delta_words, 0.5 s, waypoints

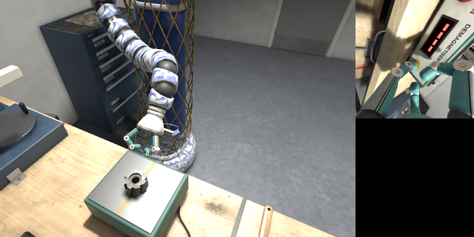R -141 583 467, -34 67 -66, -31 -74 -60, 11, tips 0 -2 147, 17 10 108, -17 9 108. Camera 1528, -2 66 75, 100 3 0

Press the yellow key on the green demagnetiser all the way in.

R right 31 up 45 away 59 tipaway 5 tipright 3 close 1t500502499i500500500m500500500
